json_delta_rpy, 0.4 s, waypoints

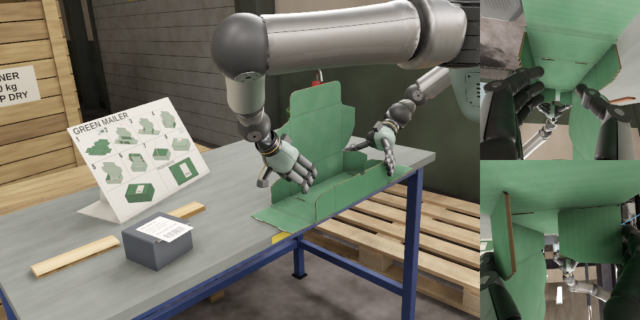R 498 -107 56, -4 88 -47, -100 -3 1, 126, tips 0 -95 131, 23 86 139, 0 88 138, -23 87 139. L 476 205 105, 6 -62 -78, 100 9 0, 44, tips 0 32 145, 23 -30 147, 0 -30 146, -23 -30 147. Base. Camera -277 969 541, 75 -58 -33, -63 -77 -8

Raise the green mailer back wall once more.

{"right": {"position": {"x": -0.1, "y": -1.2, "z": -0.8}, "rotation": {"roll": 0.4, "pitch": -0.2, "yaw": -0.3}, "thumb": {"thumb_x": 0.0, "thumb_y": 2.6, "thumb_z": 1.9}, "index": {"index_x": 0.0, "index_y": -3.0, "index_z": 2.0}, "middle": {"middle_x": 0.0, "middle_y": -1.3, "middle_z": 0.8}, "ring": {"ring_x": 0.0, "ring_y": -3.1, "ring_z": 1.0}}, "left": {"position": {"x": -0.2, "y": 8.8, "z": -0.7}, "rotation": {"roll": -1.6, "pitch": 0.2, "yaw": -0.3}, "grip": 0.36, "thumb": {"thumb_x": 0.0, "thumb_y": 0.7, "thumb_z": 0.1}, "index": {"index_x": 0.0, "index_y": -0.4, "index_z": 0.1}, "middle": {"middle_x": 0.0, "middle_y": 0.2, "middle_z": 0.0}, "ring": {"ring_x": 0.0, "ring_y": 0.3, "ring_z": 0.0}}, "base": {"forward": 0.1, "left": -0.1, "turn_left": 0.0}}
